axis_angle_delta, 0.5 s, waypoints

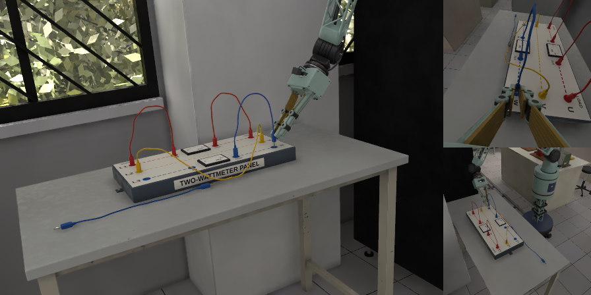R 101 -829 101, 66 1 -75, 0 -100 -2, 11. Camera 895 408 521, -40 -87 -30, -89 44 -9

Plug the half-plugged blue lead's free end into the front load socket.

position: 0.0 -0.1 -1.5; rotation: -0.62 0.59 -0.51 0.2; gripper: 0.0
